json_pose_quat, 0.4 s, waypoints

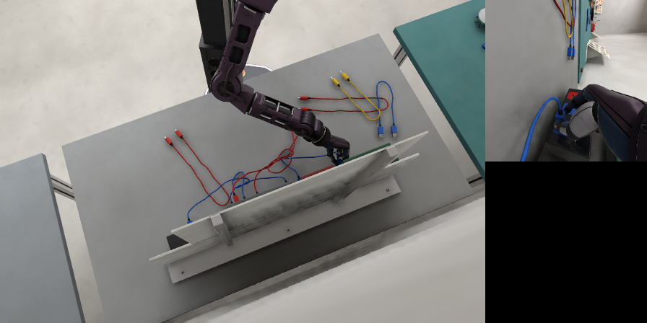R 377 -478 897, 35 -64 -68, 89 46 2, 4, tips 15 27 104, 14 49 105, 6 38 53, -8 36 47, -18 35 42. Base. Camera 137 -883 2058, -6 29 -95, 99 16 -2
{"arm": {"position": [0.377, -0.478, 0.897], "rotation": [0.346, 0.479, 0.781, -0.200], "gripper": 0.004, "thumb": [0.015, 0.027, 0.104], "index": [0.014, 0.049, 0.105], "middle": [0.006, 0.038, 0.053], "ring": [-0.008, 0.036, 0.047], "little": [-0.018, 0.035, 0.042]}, "base": [0.000, 0.000, 0.000]}

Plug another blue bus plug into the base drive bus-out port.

{"arm": {"position": [0.379, -0.488, 0.899], "rotation": [0.349, 0.413, 0.817, -0.201], "gripper": 0.000, "thumb": [0.015, 0.057, 0.090], "index": [0.019, 0.019, 0.088], "ring": [-0.008, 0.035, 0.048], "little": [-0.018, 0.034, 0.043]}, "base": [0.000, 0.000, 0.001]}
